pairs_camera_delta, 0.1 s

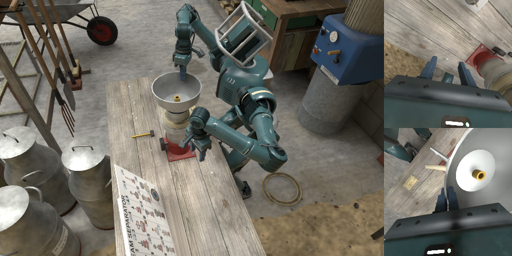R -41 -231 1204, -4 77 63, -27 60 -75, 5. L 22 104 1078, -2 67 74, -56 -62 55, 52. Base. Camera 1854, 1 -68 -74

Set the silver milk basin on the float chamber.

R: position x=+0 y=+0 z=+10 rotation rx=-0.9 ry=-0.1 rz=+0.1 grip=-5 | L: position x=+0 y=+0 z=+0 grip=+1 | base forward=+0 left=+0 turn_left=+0.0
